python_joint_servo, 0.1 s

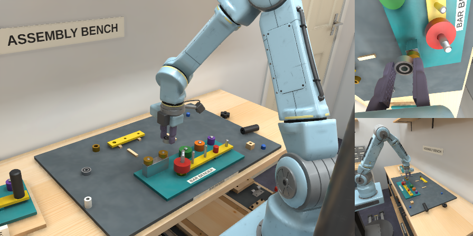R joints 25 28 35 123 -37 42 -73, 469 17 122, 0 1 -100, -100 1 0, 26. Torso joints 497. Base. Camera -161 614 622, 64 -63 -44, -68 -73 5
arm.servo_j([0.439, 0.481, 0.604, 2.147, -0.641, 0.736, -1.269])
arm.gripper.move(0.026)
torso.move(0.497)
base.move(0.000, 0.000, 0.000)

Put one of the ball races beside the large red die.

arm.servo_j([0.553, 0.414, 0.628, 2.248, -0.604, 0.690, -1.343])
arm.gripper.move(0.016)
base.move(0.000, 0.000, 0.001)
